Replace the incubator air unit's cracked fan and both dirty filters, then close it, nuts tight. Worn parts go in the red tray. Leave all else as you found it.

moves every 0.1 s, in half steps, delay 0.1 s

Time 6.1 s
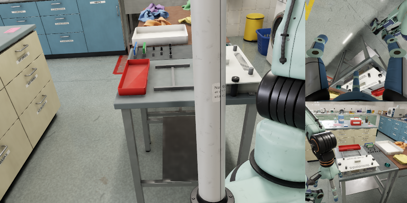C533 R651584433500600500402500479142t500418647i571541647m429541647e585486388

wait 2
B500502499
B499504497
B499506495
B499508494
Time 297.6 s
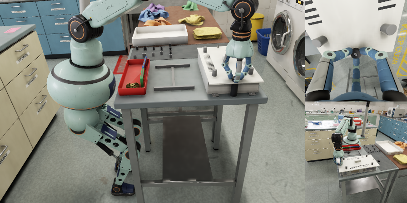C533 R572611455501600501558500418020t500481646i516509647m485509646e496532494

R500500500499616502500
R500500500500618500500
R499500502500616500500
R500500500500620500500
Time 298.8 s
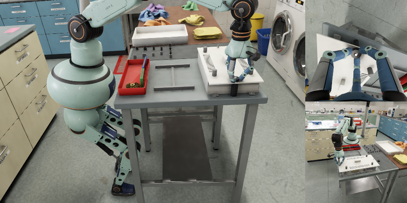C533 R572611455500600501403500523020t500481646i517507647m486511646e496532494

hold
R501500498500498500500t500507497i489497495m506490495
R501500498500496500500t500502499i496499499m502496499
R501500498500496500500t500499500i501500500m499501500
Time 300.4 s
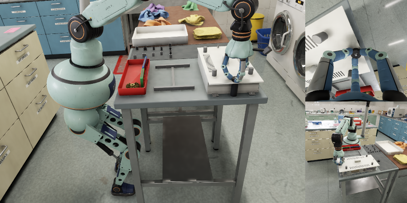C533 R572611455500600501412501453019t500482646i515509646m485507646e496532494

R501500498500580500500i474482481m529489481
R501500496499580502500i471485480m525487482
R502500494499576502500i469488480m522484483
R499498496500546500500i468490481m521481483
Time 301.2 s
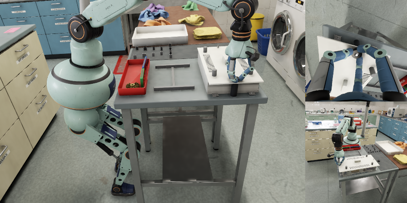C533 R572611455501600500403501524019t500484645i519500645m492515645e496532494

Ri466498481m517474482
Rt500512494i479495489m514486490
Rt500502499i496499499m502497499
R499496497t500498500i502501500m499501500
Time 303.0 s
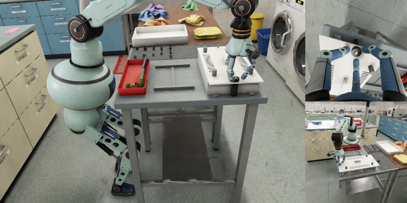C533 R572607455501600500403501524036t500474647i522513646m478513646e495531494

R501452517500490500500t500497500i503502500m497501500
R499460546500478500500
R498474575500466500500t500497500
R496488600500454500500
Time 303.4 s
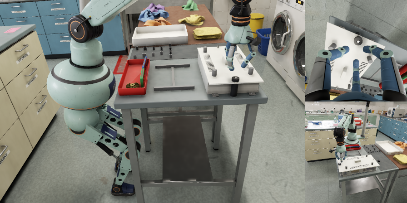C533 R572599465501600500400501508041t500471647i525515646m475514646e493523500

R495500610500448500500
R495502616499444502500
R495502616499444502500
R496502614502446501500
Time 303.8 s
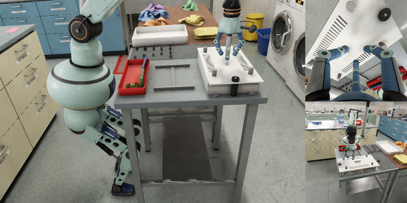C533 R570599490500600499405500467042t500471647i525515646m475514646e489514513

R496504614502446501500
R496504614502446501500
R496504614502446501500
R496502613500448500500
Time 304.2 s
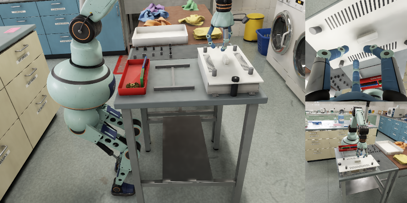C533 R568600518500600500430500428042t500471647i525515646m475514646e487509523

R496502613500448500500
R495504616502446501500
R496504613502446501500
R496504614502444501500
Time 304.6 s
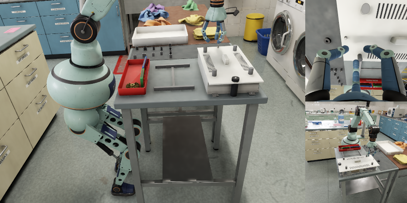C533 R567601544500600500466500406042t500471647i525515646m475514646e486509533

R496510608502448501500
R497524598502454501500
R499540580502464501500
R499558552501476498500
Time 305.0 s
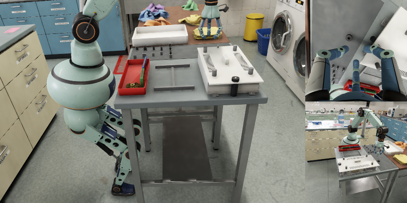C533 R566605562500600500495500400042t500471647i525515646m475514646e488512542

R499564529501486498500
R499546510502494501500
R499526504
R500512500
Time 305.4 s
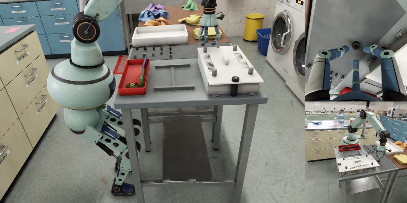C533 R566616566500600500502500400042t500471647i525515646m475514646e491516544

hold
hold
hold
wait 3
R500512500
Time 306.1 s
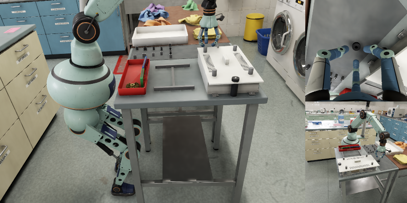C533 R566616566500600500502500400042t500471647i525515646m475514646e491516544

R500526500
R501534498498500499500
R501534498t500505500i496498500m504498500
R500530500
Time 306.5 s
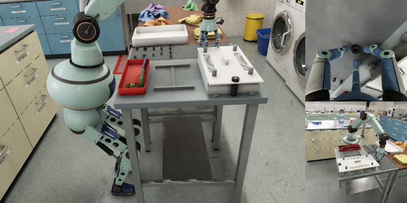C533 R566623566500600500502500400041t500472647i525515646m475514646e493519545

R500524500t500505500i496498500m504498500
R500514500t500505500i496498500m504498500
Rt500505500i496498500m504498500
Rt500505500i496498500m504498500
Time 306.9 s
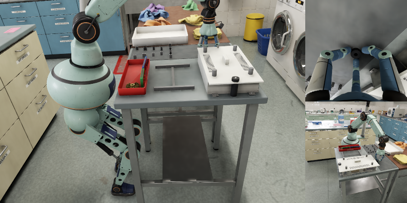C533 R566627566500600500502500400029t500479647i520512646m480511646e494520545

Rt500505500i496497500m504498500
Rt500505500i496497500m504498500
Rt500501500i501500500m502499500
Rt500503498i496497498m504497498
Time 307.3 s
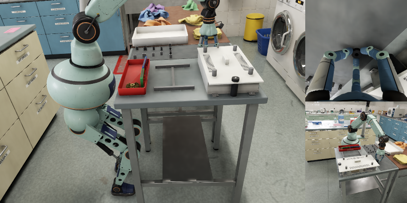C533 R566626566500600500502500400023t500482647i518511647m483510647e494520545

Rt500507496i491494495m509494495
Rt500508496i489494495m510494495
Rt500506497i491495496m508496496
hold
hold
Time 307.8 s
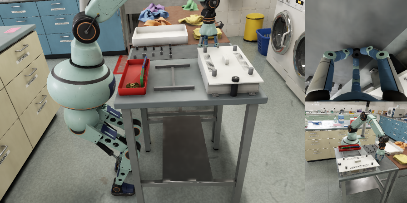C533 R566626566500600500502500400021t500483646i517510646m484509646e494520545

R500488500
R500472500500498500500
R501448498500486500500
R504428495500470500500
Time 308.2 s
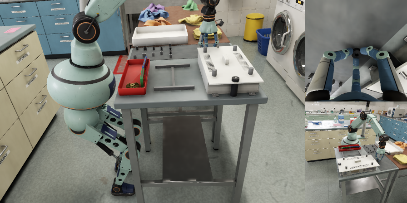C533 R566618566500600500509500400021t500483646i517510646m484509646e492517545

R504426489500440500500
R505434485502412501500
R506450481501402503500t500507497i490495495m508495496
R507464479499396502500t500508497i489494495m510495495
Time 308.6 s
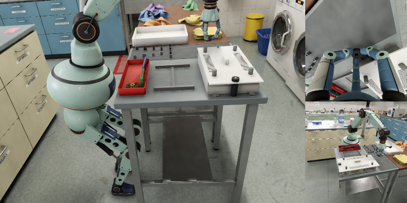C533 R567606563500600500560500420021t500483646i517510646m484509646e488513542

R506474481500394500500t500509496i488493494m511494494
R506482481500394500500
R506486481500394500500
R506490481500394500500m511495495
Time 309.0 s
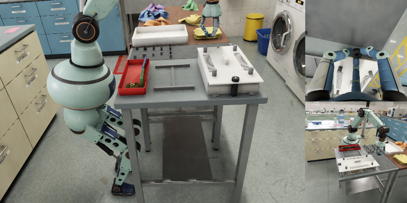C533 R569601558501600500600499498020t500483646i517510646m484509646e488511540

R506492481500394500500
R506494481499396502500
R506496481499398502500
R506498481500396500500
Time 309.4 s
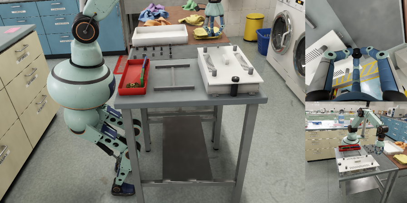C533 R570600554500600500578500563020t500483646i517510646m484509646e488512539

R506498481500394500500
R506498483500396500500
R508500484500396500500
R506500481500396500500
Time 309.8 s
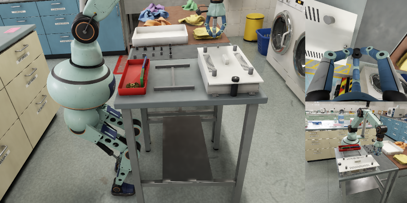C533 R572599550500600500509500600020t500483646i517510646m484509646e489512537

R506500481500396500500
R506500481500394500500
R506502481500394500500
R506504481500394500500
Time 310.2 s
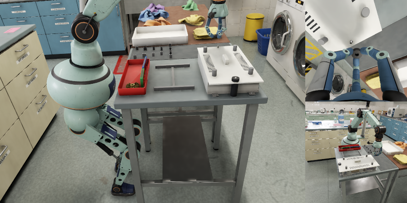C533 R573600546500600500435500576020t500483646i517510646m484509646e490513535

R506506481498396499500
R506510483498406499500
R504516489500430500500
R502516494500460500500
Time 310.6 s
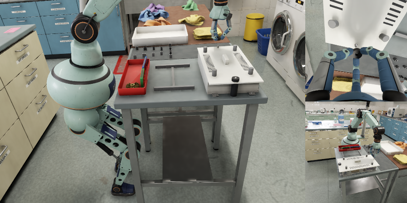C533 R574602543501600500402501519020t500483646i517510646m484509646e491514534

R501510496500482500500
hold
hold
hold
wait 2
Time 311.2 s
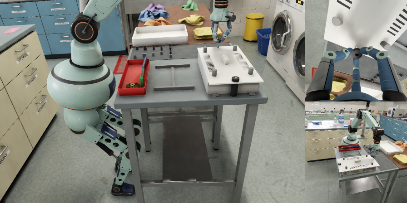C533 R574603542501600500401501511020t500483646i517510646m484509646e492515534

hold
R500508500
R499518502502500501500
R499520502
R500518500500508500500
R498514499500550500500i487494494
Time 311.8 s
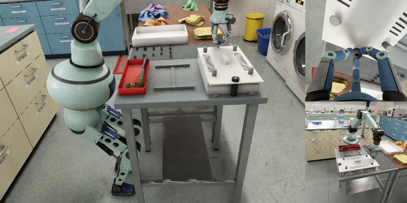C533 R574607542500600500401500512020t500483646i517510646m484509646e493516534

R498510499500594500500
R500508500500612500500
R500510500500616500500
R498512499500618500500
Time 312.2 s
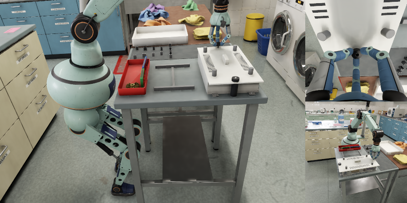C533 R575608542501600500431500573020t500483646i517510646m484509646e493516534

R497512501500618500500
R499506502500616500500
R497502501502616501500
R499502502502618501500
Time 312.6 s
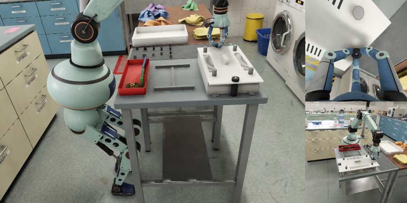C533 R575610542501600500513500599020t500483646i516510646m484509646e493516534

R499502504501620503500
R499502504500618500500
R499502502500618500500
R501500503500620500500
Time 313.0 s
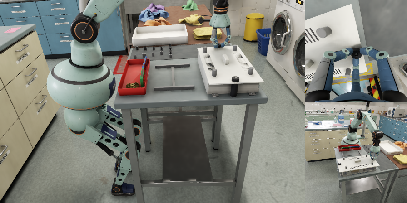C533 R574610542501600500586499551020t500483646i516510646m484509646e493516534

R501502503500618500500
R501502503500616500500
R501502503500618500500
R502502501500618500500
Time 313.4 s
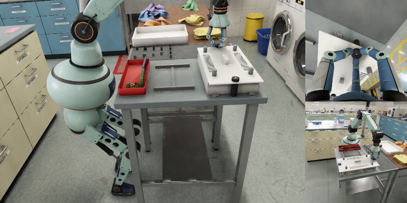C533 R574610542500600500593499464020t500483646i516510646m484509646e493517534

R502502501501616498500
R502502501501616498500i489493494m511496495
R502502501500618500500
R500502500500616500500
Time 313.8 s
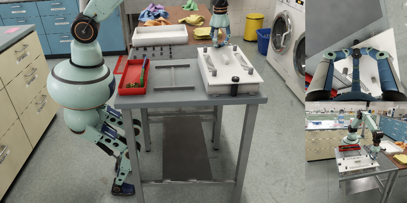C533 R574610542501600500530500405020t500483646i516510646m484509646e493517534

R501502498500616500500
R501502498500618500500
R501500498500618500500
R501500498500620500500
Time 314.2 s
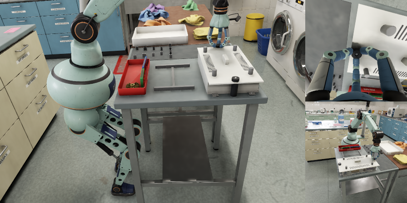C533 R574610542501600500444500417020t500483646i517509646m485509646e493517534

R501502498500610500500
R498502499500568500500
R498500499500522500500
hold
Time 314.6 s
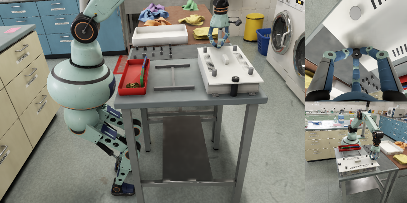C533 R575610542501600500406501467020t500483646i517509646m485509646e493517534

hold
R498500499500496500500t500507497i490496496m507496497
R498500499500494500500t500502499i497499499m503499499
R498500499500494500500t500499500i501500500m499501500
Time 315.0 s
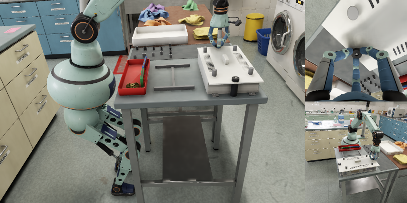C533 R575610542501600500406501466021t500482646i517509646m484509646e493517534

R498500499500488500500t500497500i503501500m497502500
R499500497500448500500t500496500i504502500m496503500
R501500498500404500500
R500500500500386500500t500497500i501501500
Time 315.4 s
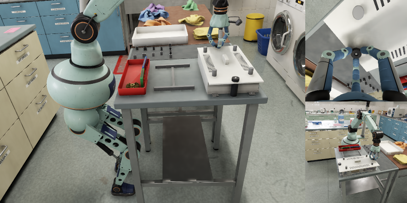C533 R574610542501600500419501441028t500478646i520511646m481511646e493517534

R499500502500384500500t500497500i501501500m498501500
R500500500500384500500
R500500500500384500500i501501500
R500500500500384500500
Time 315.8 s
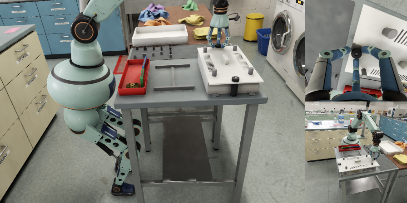C533 R574610542501600500495500400033t500475646i522512646m479512646e493517534

R500498500500380500500m499501500
R500500500500382500500
R502500501500384500500m499500500
R500500500500382500500
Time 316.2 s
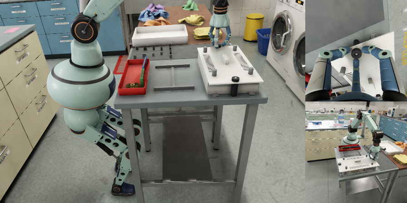C533 R574610542501600500575500433034t500475646i522512646m478513646e493517534

R500500500500382500500
R500500500500384500500
R500500500500384500500m500500501
R500500500500382500500
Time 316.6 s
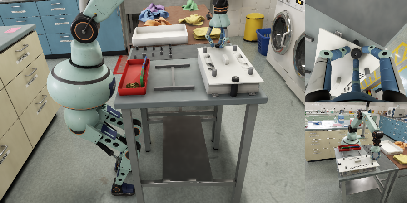C533 R574610542501600500596499526034t500475646i522512646m478512646e493517534

R500500500500382500500
R500500500500384500500
R500500500500384500500
R500500500500384500500
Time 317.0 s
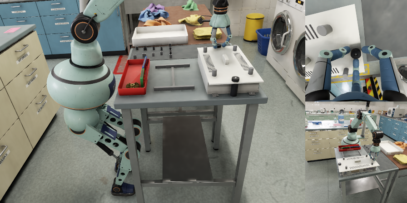C533 R574610542501600501549499587034t500475646i522512646m478512647e493517534

R500500500500384500500
R500500500498382499500
R500500500498384499500
R500500500500382500500
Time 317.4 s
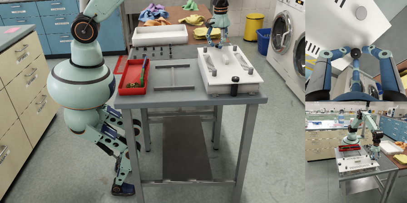C533 R574610542501600500464500593034t500475646i522512646m478512647e493517534

R500500500500382500500t500505500i496499500m505498499
R500500500500384500500m505498499
R500500500500392500500i497498500m505498500
R500500500500434500500t500505500i497498500m504498500
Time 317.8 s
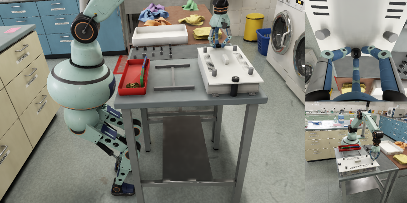C533 R574610542501600500402501521026t500479646i519511646m482511646e493517534

R500500500500486500500t500505500i497498500m503498500
R500500500500546500500t500499500i497498500m504497500
R500500500500594500500t500502499i498499499m502498499
R500500500500616500500t500506497i494497497m506495497
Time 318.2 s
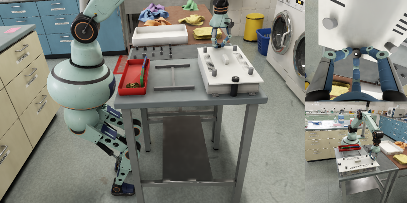C533 R574610542501600500411500546023t500480647i517510647m484510647e493517534

R500502500500616500500t500511496i490495495m510493494
R500500500500618500500t500512495i489494495m511492494
R498500499500616500500t500511495
R498500499500618500500m510491494
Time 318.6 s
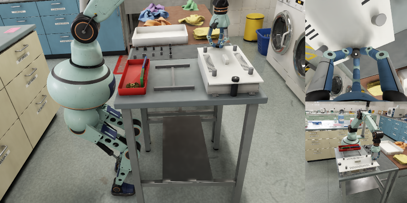C533 R574610542501600500480500598020t500481647i516509646m485510646e493517534

R500500500500620500500
R500500500500618500500
R498500499500616500500
R498500499502616501500
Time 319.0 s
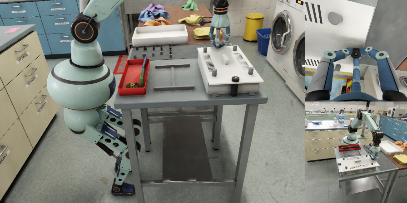C533 R575610542501600500565500576020t500482646i515510646m485510646e493517534

R498500499502618501500
R497500501500620500500
R499500502500618500500
R499500502500616500500
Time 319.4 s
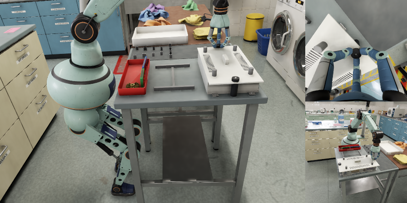C533 R575610542501600500600499497020t500482646i515510646m485510646e493517534

R499500502500616500500i492493495m510490493
R499500502500618500500
R499500502500618500500
R499500502500616500500
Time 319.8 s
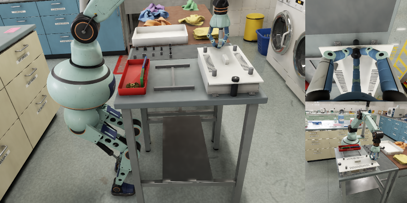C533 R574610542500600500568500427020t500482646i515510646m485510646e493517534

R499500502501616498500
R499500502501618498500
R499498502500616500500
R499500502500618500500
